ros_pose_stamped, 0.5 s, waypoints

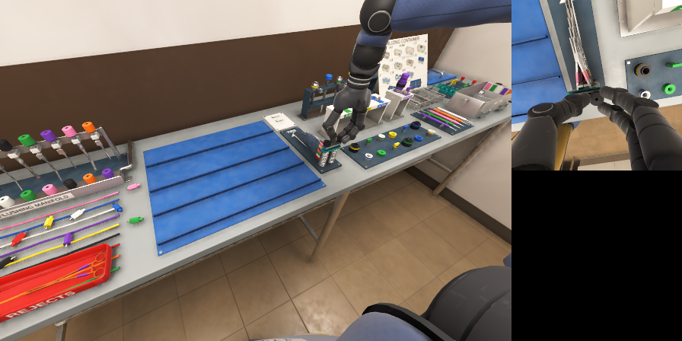R 638 -454 120, 0 0 -100, -5 -100 0, 12, tips 0 -21 176, 15 14 178, -15 13 177. Base. Head -14 44. Camera 134 -27 536, 69 -17 -70, -24 -97 0
pose: {position: {x: 0.6385, y: -0.4540, z: 0.1205}, orientation: {x: 1.000, y: -0.023, z: 0.001, w: 0.001}}
gripper: {position: 0.0123}
thumb: {thumb_x: 0.0000, thumb_y: -0.0215, thumb_z: 0.1762}
index: {index_x: 0.0152, index_y: 0.0141, index_z: 0.1777}
middle: {middle_x: -0.0152, middle_y: 0.0126, middle_z: 0.1774}
base: {forward: 0.0000, left: 0.0000, turn_left: 0.000}
head: {pan: -0.246, tilt: 0.770}

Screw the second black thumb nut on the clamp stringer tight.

pose: {position: {x: 0.6387, y: -0.4545, z: 0.1210}, orientation: {x: 0.876, y: -0.482, z: 0.003, w: 0.001}}
gripper: {position: 0.0000}
thumb: {thumb_x: 0.0000, thumb_y: -0.0045, thumb_z: 0.1692}
index: {index_x: 0.0152, index_y: 0.0012, index_z: 0.1728}
middle: {middle_x: -0.0152, middle_y: 0.0029, middle_z: 0.1732}
head: {pan: -0.244, tilt: 0.771}
